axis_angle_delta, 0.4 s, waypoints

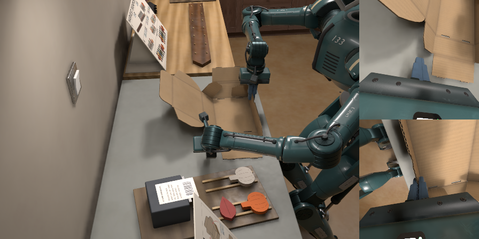R 361 -67 47, 4 0 -100, 100 1 4, 3. L 548 216 37, 2 -63 -78, -100 -2 -1, 0. Base. Camera 606 1173 927, 3 -78 -62, -100 0 -5

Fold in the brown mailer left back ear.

right position: 0.0 0.0 0.0; rotation: 0.16 0.97 -0.17 0.2; gripper: 0.0
left position: -1.7 -4.4 0.3; rotation: -0.98 0.20 -0.03 0.5
base: 0.0 0.0 0.0
